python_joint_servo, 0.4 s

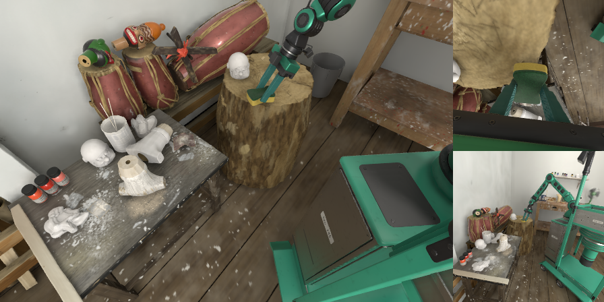R joints -18 47 7 108 -21 17 -70, 744 312 176, -8 43 -90, -98 -17 0, 49. Camera 55 494 733, 61 -4 -79, -7 -100 0
arm.servo_j([-0.320, 0.819, 0.115, 1.889, -0.374, 0.302, -1.216])
arm.gripper.move(0.049)

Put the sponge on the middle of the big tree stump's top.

arm.servo_j([-0.227, 0.902, 0.084, 1.654, -0.438, 0.485, -1.243])
arm.gripper.move(0.047)
